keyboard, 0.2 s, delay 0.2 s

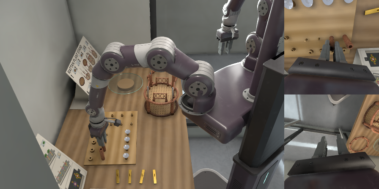R 395 701 1184, 0 100 1, -95 0 -30, 31. L -235 934 797, 0 100 0, -27 0 -96, 16. Base. Camera 1010, -3 63 77, 100 5 0

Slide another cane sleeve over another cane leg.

L> d15 r36 w12 e2 x16
